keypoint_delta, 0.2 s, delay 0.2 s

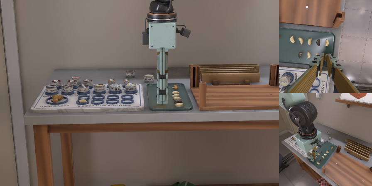R 67 432 1379, 1 100 0, -2 0 -100, 12. Camera 472, 0 29 96, 100 1 0

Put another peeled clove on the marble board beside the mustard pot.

R446476516497499495500499504
